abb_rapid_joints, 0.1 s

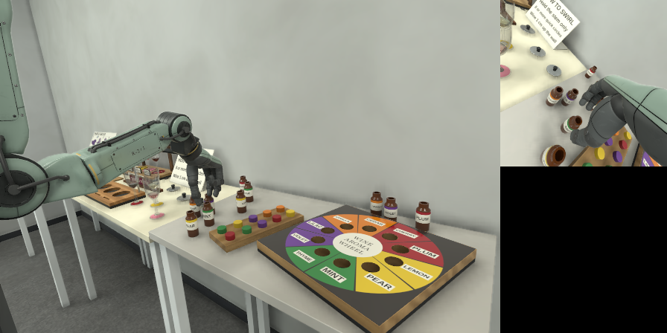R joints 21 -11 116 9 -69 -15, 482 -103 100, 0 0 -100, 99 -12 0, 58, tips 20 17 149, 31 95 150, 8 95 150, -13 48 80. Torso joints 791. Base. Camera -243 -503 384, 92 31 -24, 30 -95 -8
MoveAbsJ [21.4,-11.2,115.8,9.5,-68.8,-15.2], vmax, fine, tool0;
g_MoveTo 58.0;
Set_thumb [19.6,17.5,148.8];
Set_index [31.0,94.6,150.1];
Set_middle [7.9,94.6,149.9];
Set_ring [-13.2,48.4,79.6];
Set_torso [791.3];
Set_base [0.0,0.0,0.0];

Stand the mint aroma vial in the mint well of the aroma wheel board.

MoveAbsJ [21.3,-11.2,115.4,9.5,-68.4,-15.2], vmax, fine, tool0;
g_MoveTo 55.1;
Set_thumb [19.6,20.0,148.8];
Set_index [31.0,92.1,150.1];
Set_middle [7.9,92.7,149.9];
Set_ring [-13.2,48.4,79.7];
